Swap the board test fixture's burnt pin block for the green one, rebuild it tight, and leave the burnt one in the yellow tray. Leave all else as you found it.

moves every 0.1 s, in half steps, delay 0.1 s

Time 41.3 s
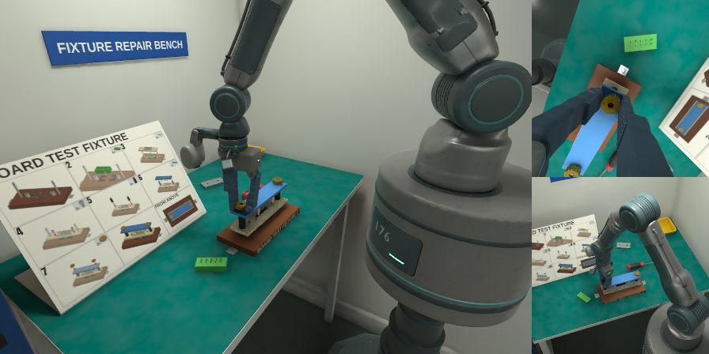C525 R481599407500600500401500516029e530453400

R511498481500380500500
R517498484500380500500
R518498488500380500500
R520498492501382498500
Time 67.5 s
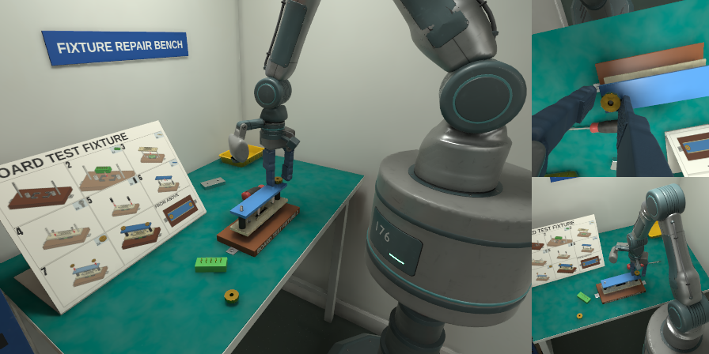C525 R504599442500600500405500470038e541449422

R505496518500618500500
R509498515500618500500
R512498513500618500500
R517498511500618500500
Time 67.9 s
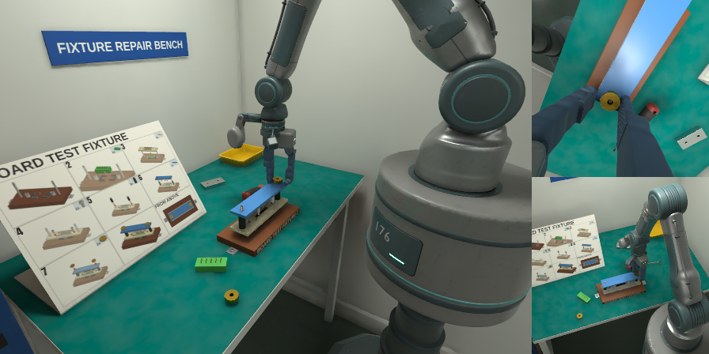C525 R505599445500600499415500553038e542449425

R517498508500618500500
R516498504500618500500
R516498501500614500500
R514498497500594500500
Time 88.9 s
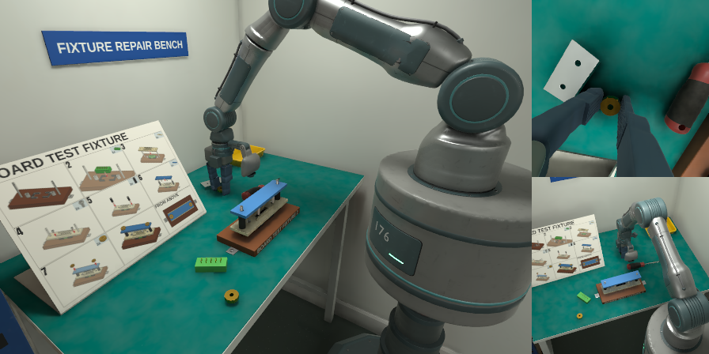C525 R465623471500600500583500445034e518486439

hold
hold
hold
R503488498
R507474496
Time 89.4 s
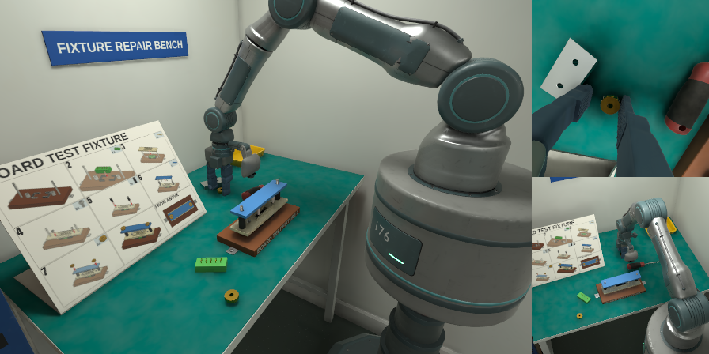C525 R466623471500600500583500445044e519485439

R508452494
R511434488500500500522
R525428469
R539428447
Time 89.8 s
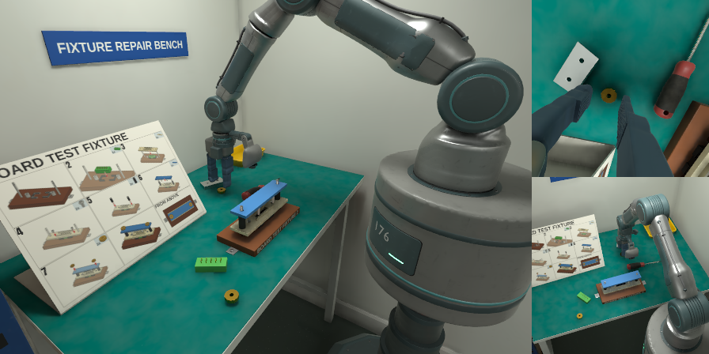C525 R468611468500600500583500445045e523475436

R553428428
R561430418
R565436411
R569446406
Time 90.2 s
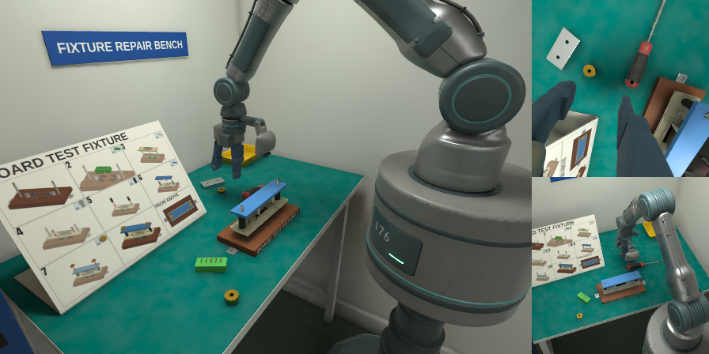C525 R480598452499600501583501445066e532457425

R571460402
R575474400
R576490398
R573502403
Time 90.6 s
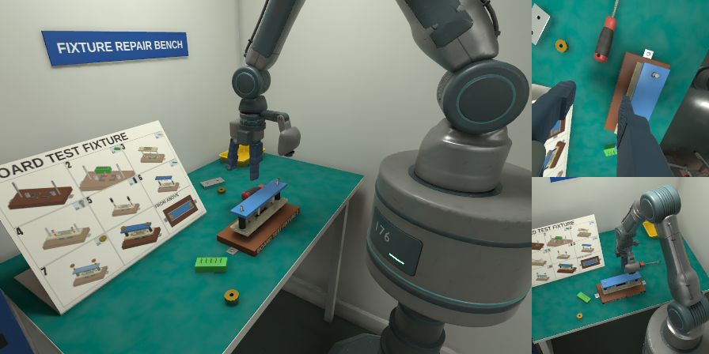C525 R494592431499600501583501445066e541446413

R555526427
R533544456
R514554481
R506546494
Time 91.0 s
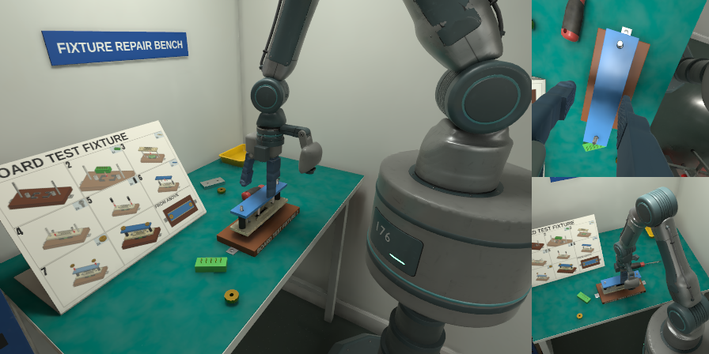C525 R502600421500600501583500445066e537448410

R500532500
R498518501498500501476
hold
hold
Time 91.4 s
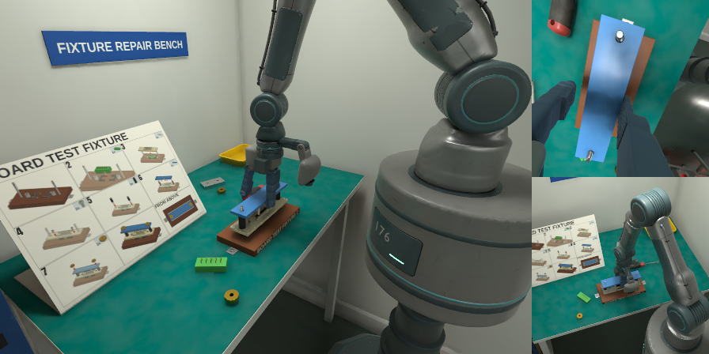C525 R501605421500600500584500445060e533451411

hold
hold
hold
R503498501500500500495
hold
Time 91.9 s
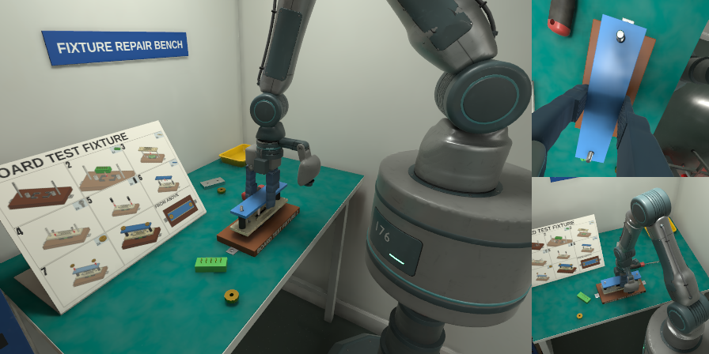C525 R501605421500600500584500445046e533451412

hold
hold
R503476498
R503454498
R502440499
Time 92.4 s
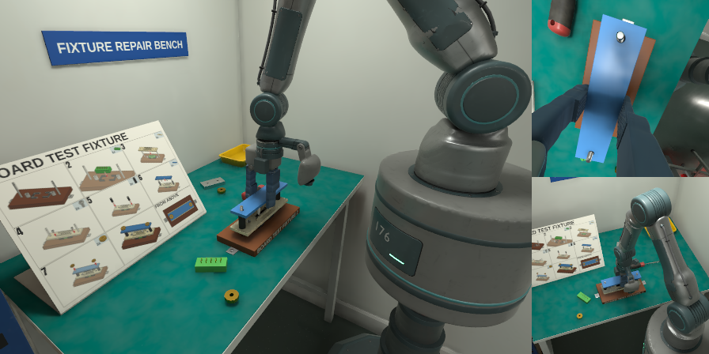C525 R501602421500600500584500445046e537448411

R503438501
R507440507
R516444516
R528452532
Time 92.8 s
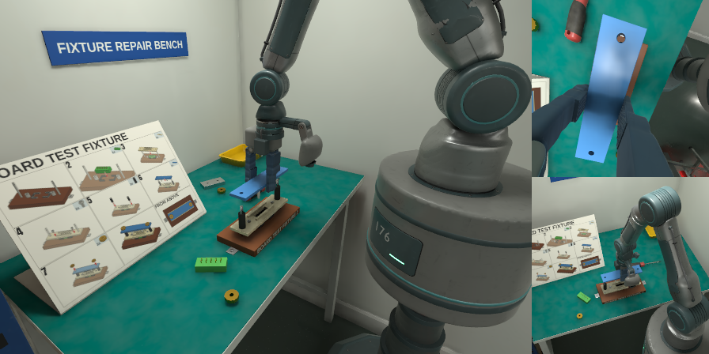C525 R502590422500600500584500445046e547441409

R541462550
R558476572
R571488589
R578504599
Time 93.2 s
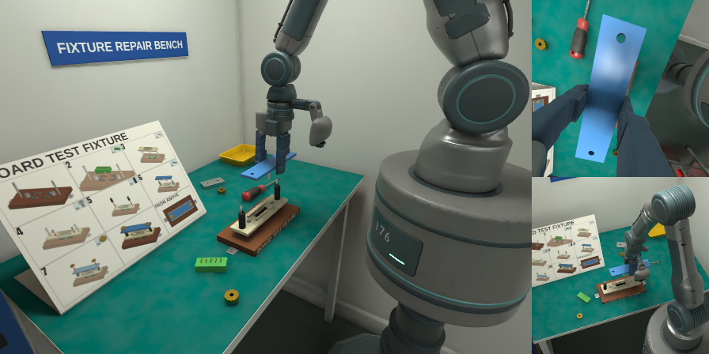C525 R512584434500600499584500445046e556437415

R579518601
R579536597
R577548593504500499500
R571560589
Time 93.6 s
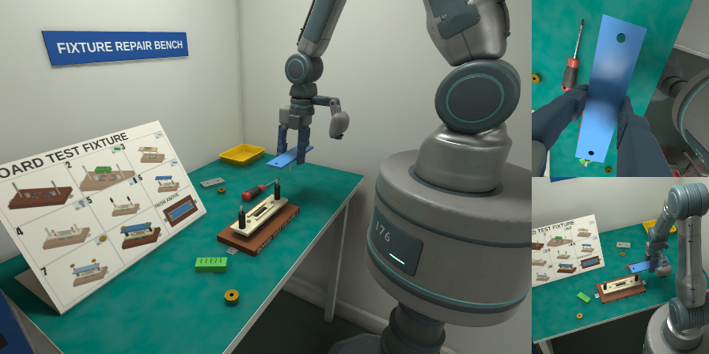C525 R527589455499600498584500445046e560441429

R568568584
R555572569503500498500
R542574552
R526576528
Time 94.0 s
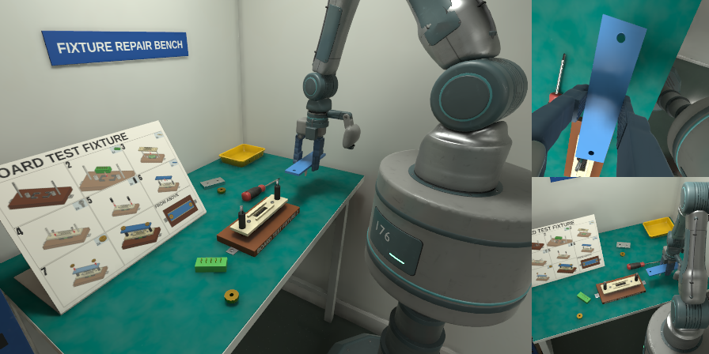C525 R540604471499600499584500445046e559451447

R513574513
R505558504
R502538499
R502522499
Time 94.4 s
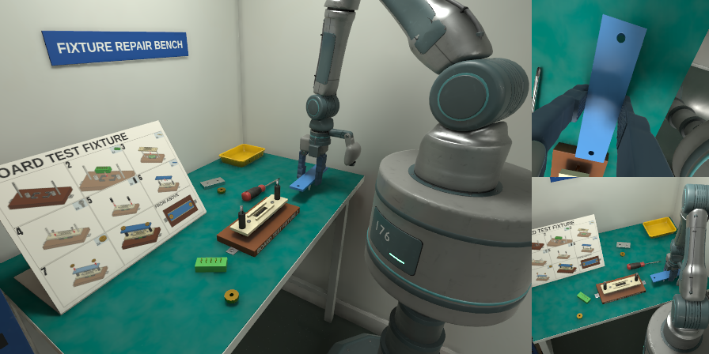C525 R542618474500600500584500445046e554461456

R502514499500500500517
R502508499
hold
hold
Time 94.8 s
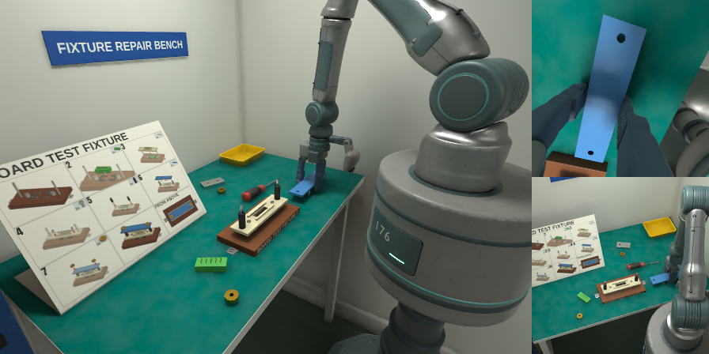C525 R542621474500600500584500445064e553463457

hold
hold
R503488498
R505474497
R504454495
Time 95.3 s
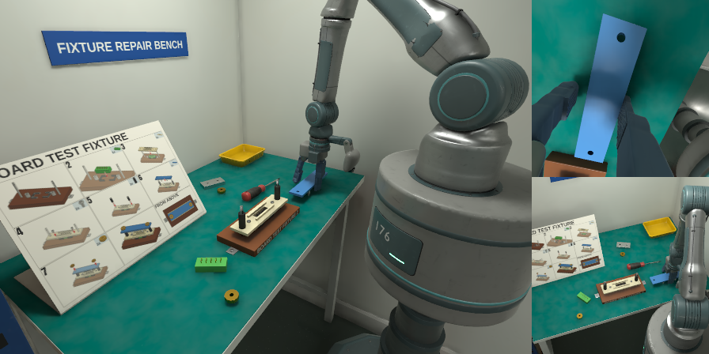C525 R542619473500600500584500445064e554461456

R500438493
R484432477
R468434456500500500470
R450438435
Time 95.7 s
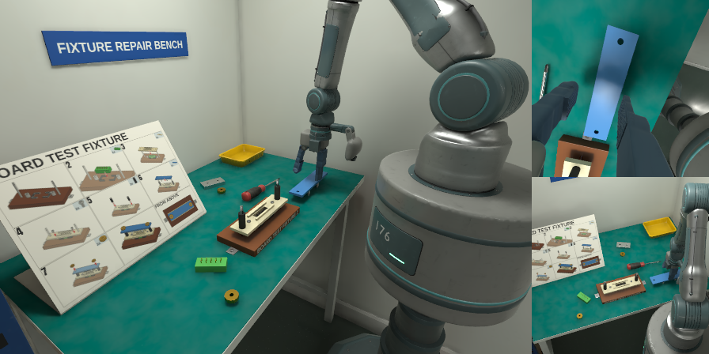C525 R540607470500600500584500445064e557451445

R438442418
R431444411
R430446410
R429452408
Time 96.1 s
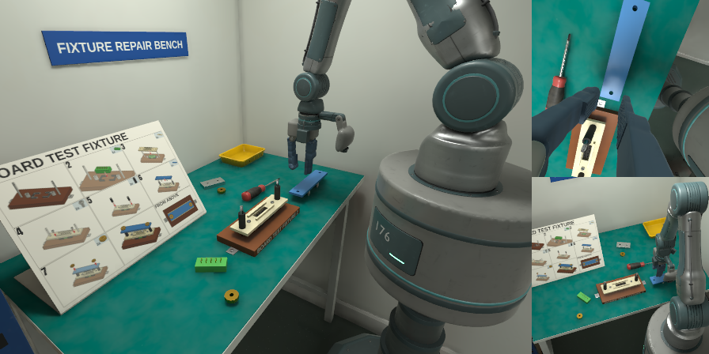C525 R527595454501600501584500445034e554442427

R428458406
R426468403
R425476401
R423488400
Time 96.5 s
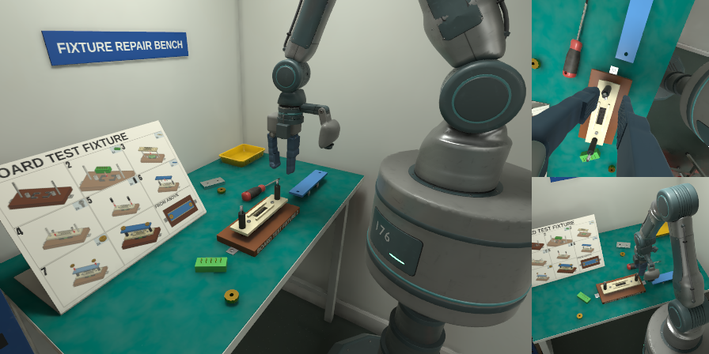C525 R512588435501600502584500445034e551440413

R422494401
R425502401497500502500
R427510405
R441532422
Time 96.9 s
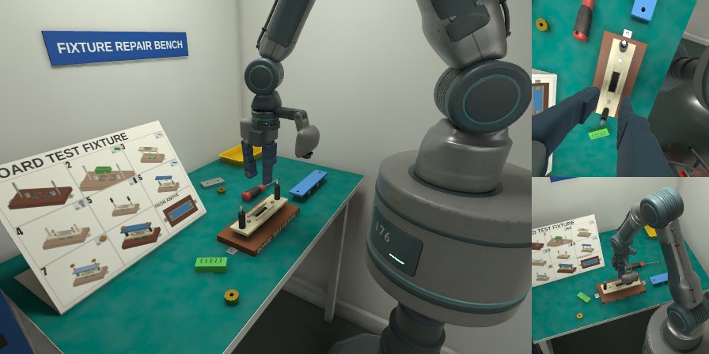C525 R495587415501600501583500445034e543443402

R457552442
R477568469
R492570488
R502562499
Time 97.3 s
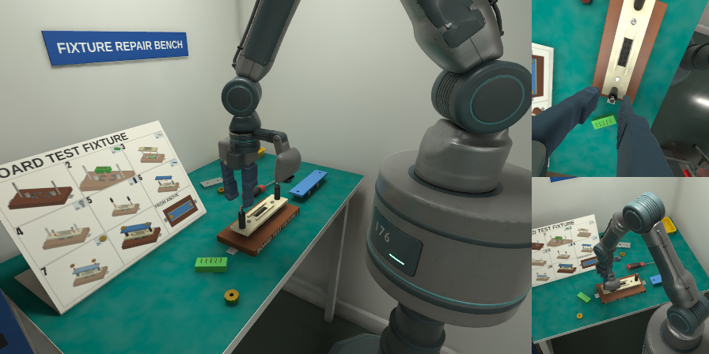C525 R487599405501600501584500445034e531451399

R501548502
R498532501
R498518501498500501480
R498506501
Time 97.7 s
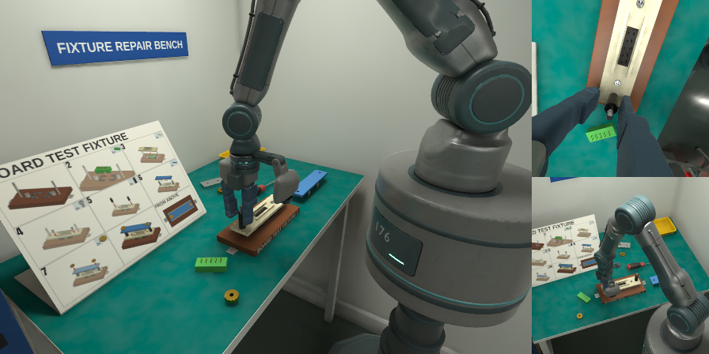C525 R487608405500600500584500445034e525457400

hold
hold
hold
hold
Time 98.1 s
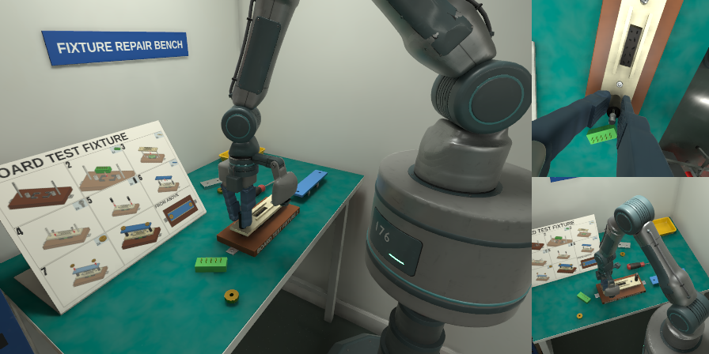C525 R486609405500600500583500445017e525457401

R503474498
R503448498
R503428498
R504422495
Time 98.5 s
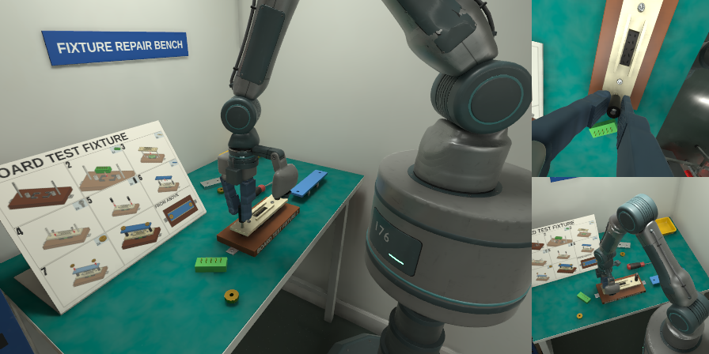C525 R486600405500600500584500445017e531451400

R506428484
R511444466
R519484435
R521524409
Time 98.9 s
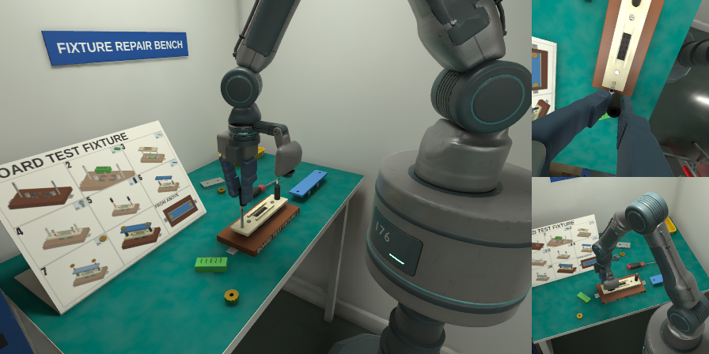C525 R488590398500600500583500445017e539445395

R523550391
R525558390
R525562404
R519566427
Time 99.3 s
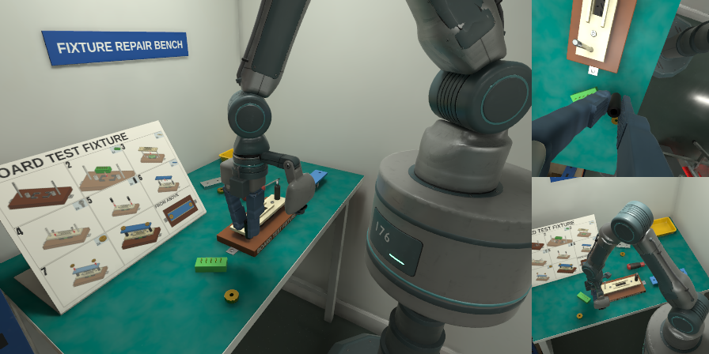C525 R493602377500600501584500445017e532451382

R512572456
R505574482
R502560496
R503538501
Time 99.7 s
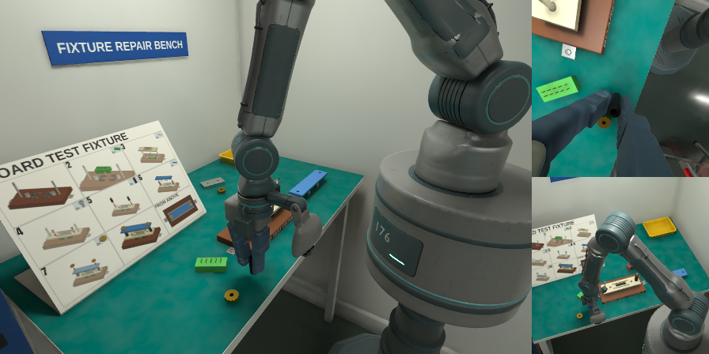C525 R494616371501600500584500445017e522461377

R503522501
R503514501500500500515
R500508500
hold
